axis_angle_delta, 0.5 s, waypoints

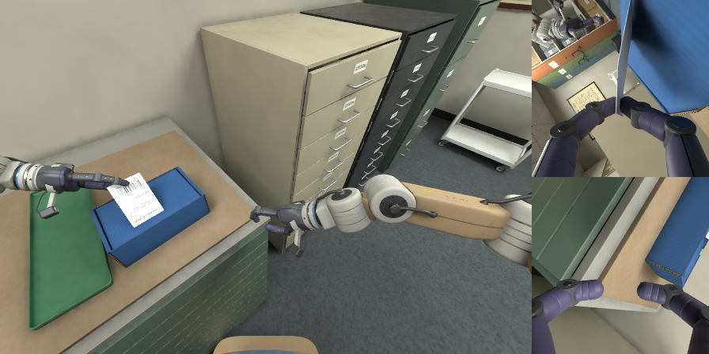R 394 17 70, 25 74 -62, 1 64 77, 29, tips 0 -23 130, 0 23 131. L 444 352 171, 18 -93 -32, 41 37 -83, 0, tips 0 6 145, 0 -6 146. Base. Head 0 46. Camera 98 2 554, 69 0 -72, 0 -100 0

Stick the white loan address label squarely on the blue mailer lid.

right position: 0.0 0.0 0.0; gripper: 3.0; thumb: 0.0 0.0 0.0; index: 0.0 0.0 0.0
left position: 1.5 1.3 -3.3; rotation: 0.64 -0.77 -0.02 1.3; thumb: 0.0 -0.6 -0.3; index: 0.0 1.1 -0.5
base: 0.0 0.0 0.0
head: -0.2 -0.1
